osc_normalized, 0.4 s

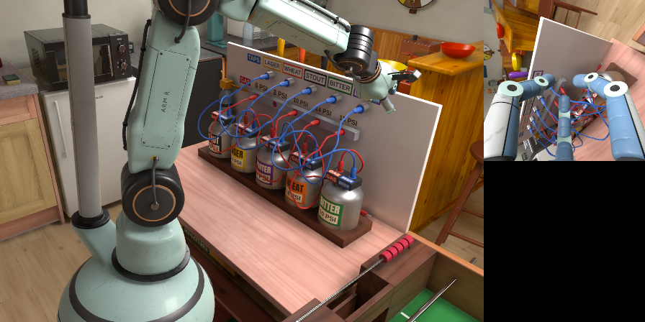R 569 -136 507, 80 9 -60, -61 14 -78, 29, tips 0 -23 147, 19 11 146, -19 11 147. Base. Camera -332 -647 844, 57 67 -47, 77 -64 3

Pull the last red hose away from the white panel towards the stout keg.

[-0.043, -0.031, -0.097, -0.204, 0.023, 0.154, 0.54, 0.000, -0.006, 0.000, 0.006, 0.003, 0.003, -0.006, 0.004, 0.000, 0.000, 0.000, 0.000]
